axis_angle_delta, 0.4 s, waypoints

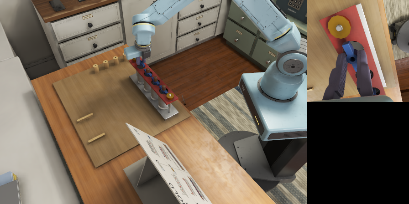R 637 -136 1007, 6 -16 -98, -94 -34 0, 16. Camera 640 693 1703, -4 -64 -76, -100 7 -2

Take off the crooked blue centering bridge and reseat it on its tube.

position: 0.0 0.2 -0.4; rotation: -0.47 -0.78 -0.41 1.6; gripper: 0.9
